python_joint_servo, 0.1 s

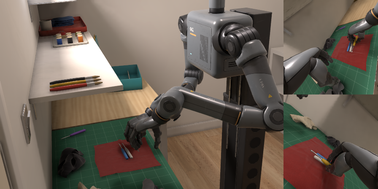R joints -12 14 -50 102 -47 -52 66, 438 -28 834, 28 0 -96, 96 2 28, 9, tips 17 33 124, 25 59 125, 6 59 124, -13 55 121. L joints -10 40 -17 133 36 -68 -1, 438 193 944, 0 0 -100, -80 60 0, 50, tips 17 -13 124, 27 -80 125, 6 -80 125, -16 -80 121. Torso joints 757. Base. Camera 732 1206 1581, -25 -89 -38, -95 29 -6
right.servo_j([-0.213, 0.245, -0.867, 1.777, -0.822, -0.908, 1.145])
right.gripper.move(0.009)
right.move_thumb(0.017, 0.033, 0.124)
right.move_index(0.025, 0.059, 0.125)
right.move_middle(0.006, 0.059, 0.124)
right.move_ring(-0.013, 0.055, 0.121)
left.servo_j([-0.179, 0.702, -0.298, 2.329, 0.635, -1.187, -0.018])
left.gripper.move(0.050)
left.move_thumb(0.017, -0.013, 0.124)
left.move_index(0.027, -0.080, 0.125)
left.move_middle(0.006, -0.080, 0.125)
left.move_ring(-0.016, -0.080, 0.121)
torso.move(0.757)
base.move(0.000, 0.000, 0.000)

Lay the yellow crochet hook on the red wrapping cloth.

right.servo_j([-0.197, 0.220, -0.879, 1.735, -0.871, -0.893, 1.178])
right.gripper.move(0.000)
right.move_thumb(0.018, 0.044, 0.120)
right.move_index(0.024, 0.051, 0.123)
right.move_middle(0.006, 0.057, 0.123)
right.move_ring(-0.013, 0.053, 0.121)
left.move_thumb(0.017, -0.014, 0.124)
left.move_index(0.027, -0.081, 0.125)
